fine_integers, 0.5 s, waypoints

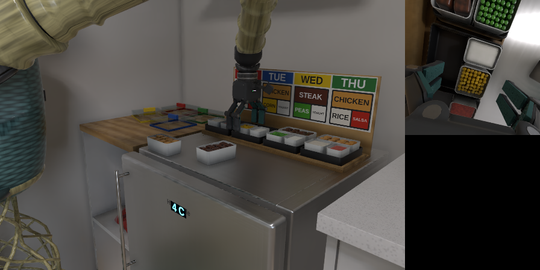R 763 -148 51, 1 0 -100, -99 -16 -1, 112. Base. Camera 76 -925 315, 53 80 -27, 83 -56 -1
76344,-14780,5126,-23906,20325,-83,11200,0,0,0

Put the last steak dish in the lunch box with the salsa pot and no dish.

68307,-18621,8167,-23902,20375,-83,11200,37,1,-3
